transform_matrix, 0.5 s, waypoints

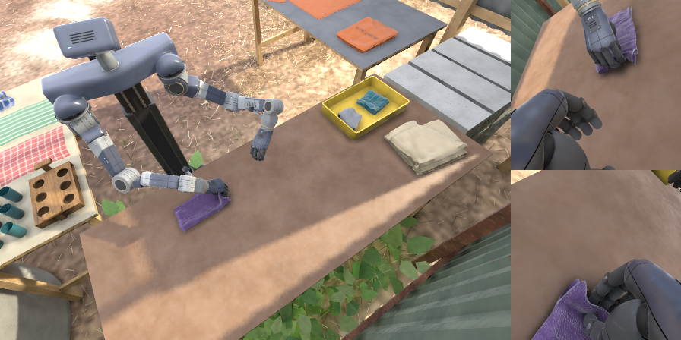R 457 146 814, 0 -5 -100, -4 100 -6, 7, tips 16 41 121, 21 62 124, 4 64 124, -13 63 122, -27 65 110. L 438 409 933, -1 0 -100, -43 90 0, 47, tips 15 -16 124, 21 -78 125, 4 -78 126, -13 -78 122, -27 -80 109. Base. Camera 1130 97 1959, -50 20 -84, 50 86 -9
right matrix: -0.999 -0.043 0.003 0.457 -0.043 0.998 -0.055 0.146 -0.001 -0.055 -0.998 0.814; gripper: 0.007; thumb: 0.016 0.041 0.121; index: 0.021 0.062 0.124; middle: 0.004 0.064 0.124; ring: -0.013 0.063 0.122; little: -0.027 0.065 0.110
left matrix: -0.902 -0.431 -0.006 0.438 -0.431 0.903 -0.003 0.409 0.006 0.000 -1.000 0.933; gripper: 0.047; thumb: 0.015 -0.016 0.124; index: 0.021 -0.078 0.125; middle: 0.004 -0.078 0.126; ring: -0.013 -0.078 0.122; little: -0.027 -0.080 0.109
base: 0.000 0.000 0.000

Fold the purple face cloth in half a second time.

right matrix: -0.999 -0.043 0.002 0.458 -0.043 0.997 -0.060 0.141 0.000 -0.060 -0.998 0.810; gripper: 0.011; thumb: 0.016 0.034 0.123; index: 0.021 0.062 0.125; middle: 0.004 0.062 0.125; ring: -0.013 0.058 0.121; little: -0.027 0.060 0.110
left matrix: -0.903 -0.431 -0.006 0.438 -0.431 0.903 -0.003 0.409 0.007 0.000 -1.000 0.933; thumb: 0.015 -0.017 0.124; index: 0.021 -0.077 0.125; little: -0.027 -0.079 0.109
